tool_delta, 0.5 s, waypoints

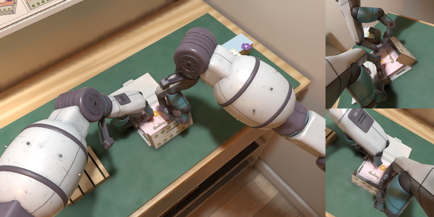R 26 723 415, 20 86 -47, -57 49 66, 0, tips 25 44 133, 29 63 134, 9 56 79. L -109 756 442, -5 99 15, -77 5 -64, 0, tips 27 -42 133, 38 -67 135, 9 -55 79. Base. Camera 1579, -2 84 54, 100 2 0

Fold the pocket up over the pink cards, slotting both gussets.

R500501500t501512494i501489493m500500500 L502502507499500502501t500487496i493513491m500500500 B500500500
